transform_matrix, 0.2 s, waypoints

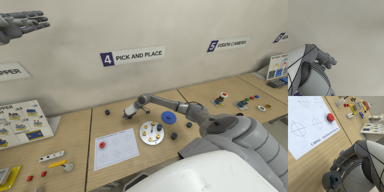R 574 -158 70, 33 0 -94, 1 100 0, 33, tips 14 26 134, 26 75 135, 7 75 135, -11 47 60. L 694 77 713, -6 -99 9, -100 7 1, 104, tips 9 10 133, 25 -112 135, 7 -113 135, -11 -113 131. Camera 127 -40 761, 61 -35 -71, -49 -87 0
right matrix: -0.944 0.009 0.330 0.574 0.008 1.000 -0.005 -0.158 -0.330 -0.002 -0.944 0.070; gripper: 0.033; thumb: 0.014 0.026 0.134; index: 0.026 0.075 0.135; middle: 0.007 0.075 0.135; ring: -0.011 0.047 0.060
left matrix: 0.018 -0.998 -0.064 0.694 0.090 0.065 -0.994 0.077 0.996 0.012 0.091 0.713; gripper: 0.104; thumb: 0.009 0.010 0.133; index: 0.025 -0.112 0.135; middle: 0.007 -0.113 0.135; ring: -0.011 -0.113 0.131

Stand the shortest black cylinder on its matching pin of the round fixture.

right matrix: -0.944 0.018 0.329 0.567 0.017 1.000 -0.008 -0.165 -0.329 -0.002 -0.944 0.072; gripper: 0.019; thumb: 0.015 0.039 0.131; index: 0.025 0.069 0.134; middle: 0.007 0.068 0.133
left matrix: 0.017 -0.998 -0.064 0.695 0.090 0.065 -0.994 0.077 0.996 0.011 0.091 0.713
